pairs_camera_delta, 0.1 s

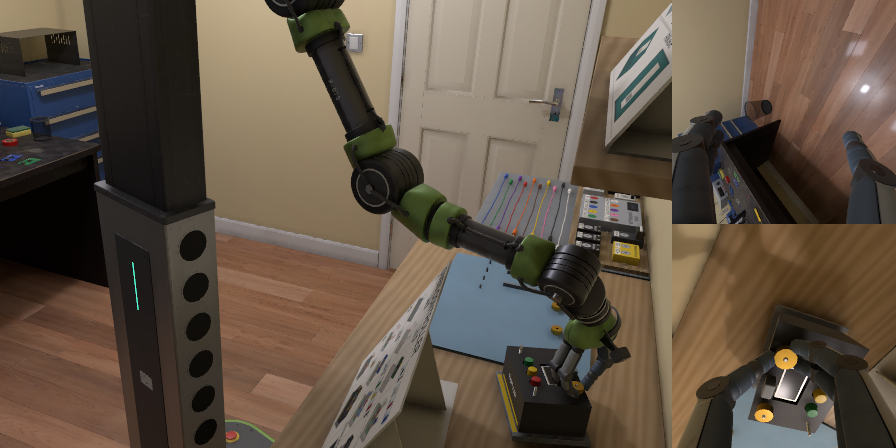R 415 275 1062, -4 91 41, -94 10 -32, 16, tips 0 -17 145, 12 15 146, -12 17 146. L -636 -127 1952, 2 40 92, -14 91 -39, 126, tips 0 75 145, 12 -74 147, -12 -74 147. Base. Camera 1620, 3 -91 -41

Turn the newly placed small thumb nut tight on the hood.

R: position x=+0 y=+0 z=+0 rotation rx=-1.1 ry=+27.5 rz=+11.9 grip=-15 thumb thumb_x=+0 thumb_y=+8 thumb_z=-3 index index_x=+0 index_y=-4 index_z=-1 middle middle_x=+0 middle_y=-5 middle_z=-2 | L: position x=+0 y=+0 z=+0 rotation rx=+0.0 ry=+0.0 rz=+0.0 | base forward=+0 left=+0 turn_left=+0.0
